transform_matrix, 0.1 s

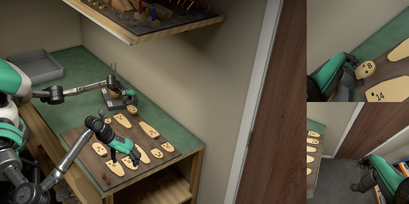R 524 -362 277, 1 0 -100, 98 -21 1, 61, tips 15 9 124, 21 85 126, 4 85 125, -12 86 122, -28 88 109. L 688 294 68, 3 1 -100, -94 -34 -3, 38, tips 15 -18 124, 24 -73 125, 6 -69 125, -10 -41 57, -21 -40 52. Base. Camera 329 -1376 1248, 24 80 -56, 96 -27 3
right matrix: 0.214 0.977 0.012 0.524 0.977 -0.214 0.002 -0.362 0.005 0.011 -1.000 0.277; gripper: 0.061; thumb: 0.015 0.009 0.124; index: 0.021 0.085 0.126; middle: 0.004 0.085 0.125; ring: -0.012 0.086 0.122; little: -0.028 0.088 0.109
left matrix: 0.339 -0.940 0.025 0.688 -0.941 -0.339 0.009 0.294 0.001 -0.027 -1.000 0.068; gripper: 0.038; thumb: 0.015 -0.018 0.124; index: 0.024 -0.073 0.125; middle: 0.006 -0.069 0.125; ring: -0.010 -0.041 0.057; little: -0.021 -0.040 0.052
base: 0.000 0.000 0.000

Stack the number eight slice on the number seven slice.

right matrix: 0.214 0.977 0.012 0.524 0.977 -0.214 0.002 -0.362 0.005 0.011 -1.000 0.278; gripper: 0.062; thumb: 0.015 0.008 0.124
left matrix: 0.323 -0.946 0.025 0.674 -0.946 -0.323 0.008 0.307 0.000 -0.027 -1.000 0.091; gripper: 0.024; thumb: 0.017 -0.036 0.121; index: 0.023 -0.062 0.123; middle: 0.006 -0.061 0.122; ring: -0.010 -0.043 0.056; little: -0.021 -0.041 0.051
